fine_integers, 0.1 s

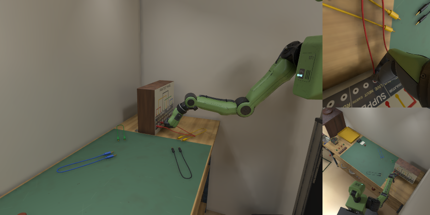R 682 -302 53, 63 -67 -40, 23 65 -72, 0, tips 18 39 124, 16 54 125, 7 45 64, -10 42 56. Base. Camera 673 808 478, 3 -96 -28, -100 -4 1
68160,-30202,5300,-1031,21641,-10750,0,1780,3898,12446,1641,5392,12458,655,4472,6352,-1007,4231,5605,0,0,0

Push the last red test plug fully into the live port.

68070,-30271,5249,-1009,21576,-10743,193,1530,3197,12390,1540,6201,12506,655,4357,7132,-1006,3918,6335,3,0,-1
